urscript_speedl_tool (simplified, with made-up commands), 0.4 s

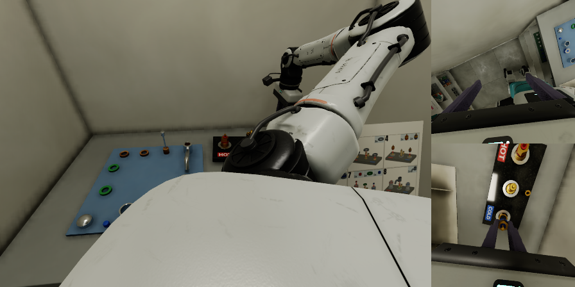R 248 395 630, 0 100 0, -10 0 99, 25. L -278 12 -237, 0 100 0, 18 0 98, 128. Base. Head -79 37. Camera 1390, 0 60 80, 100 0 0

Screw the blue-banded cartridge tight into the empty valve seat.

right: speedl(in_tool([-0.001, 0.001, 0.084, 0.00, 0.00, 0.00]), a=5)
right: rq_move(222)
left: speedl(in_tool([0.000, 0.000, 0.000, 0.00, 0.00, 0.00]), a=5)
left: rq_move(0)
set_base([0.000, 0.000, 0.000])
set_head([0.00, 0.00])
